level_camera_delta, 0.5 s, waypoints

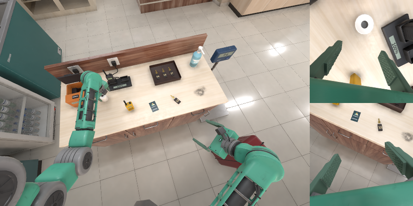R 235 585 86, -39 77 51, 60 -20 77, 104. L -362 748 367, -14 98 12, 47 -4 88, 84. Base. Camera 879, 0 93 38, 100 0 0

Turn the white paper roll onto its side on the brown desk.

R500500500 L475525509507509521497 B500500500
